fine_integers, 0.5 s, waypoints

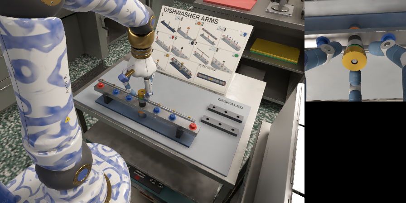R 400 25 136, 0 -1 -100, 54 84 0, 42, tips 0 -29 146, 25 14 146, -25 14 146. Base. Camera -49 -270 598, 64 36 -68, 51 -86 3
39997,2523,13620,8903,30095,-84,4155,0,-2863,14640,2503,1443,14639,-2494,1440,14645,0,0,0

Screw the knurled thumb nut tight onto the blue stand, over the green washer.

39997,2526,13568,8908,30095,-86,3054,0,-2187,14641,1951,1163,14640,-1952,1165,14647,-4,-4,-3
